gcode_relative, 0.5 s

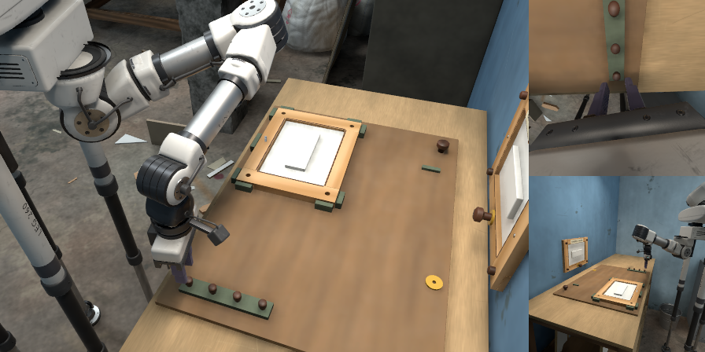R 446 -213 913, -1 0 -100, -6 -100 0, 29. Base. Camera 652 -685 1594, -8 73 -68, 100 9 -2

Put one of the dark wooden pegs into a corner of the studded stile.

G91 G1 X1.9 Y-1.1 Z-23.9 A-0.2 B-0.3 C0.0 S29.2
